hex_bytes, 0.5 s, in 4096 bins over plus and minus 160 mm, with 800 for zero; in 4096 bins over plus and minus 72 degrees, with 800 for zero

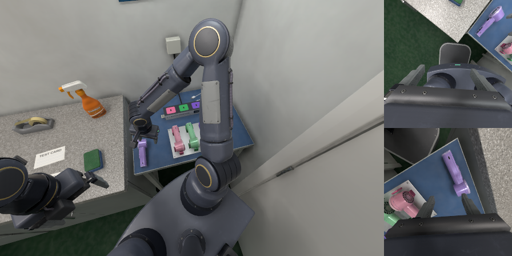R -209 620 324, -12 99 6, -98 -13 14, 64. L -286 428 41, 0 100 0, 69 0 72, 110. Base. Head -45 58. Camera 736, 0 85 53, 100 0 0

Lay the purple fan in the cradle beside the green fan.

8699C090D7E77F85E36AA8007FC800800800800000800800800800800
